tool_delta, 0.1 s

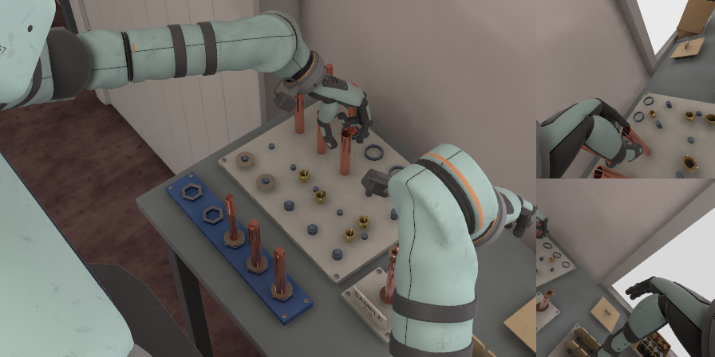R 190 730 488, 0 100 0, 80 0 60, 81, tips 13 -10 103, 18 89 104, 3 90 105. L 76 924 817, 5 97 -23, -98 0 -21, 17, tips 13 -19 104, 13 -60 105, 5 -36 62. Base. Camera 998, -3 78 63, 100 4 0

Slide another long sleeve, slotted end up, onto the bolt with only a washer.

R500500500500500500500t500500500 L500500500500500500494t500496500i500504500m500500500
